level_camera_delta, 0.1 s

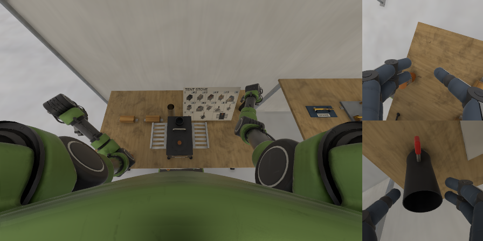R 547 845 541, 10 94 33, -91 -5 41, 68, tips 0 -43 146, 12 42 147, -12 41 146. L -552 658 234, -15 90 -40, -26 36 90, 34, tips 0 26 145, 12 -25 147, -12 -25 147. Base. Head 0 66. Camera 969, 0 91 41, 100 0 0

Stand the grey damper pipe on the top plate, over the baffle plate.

R500509500500499499490t500508499i500493499m500494500 L500500500500500500499t500500500i500500500m500501500 B500500500
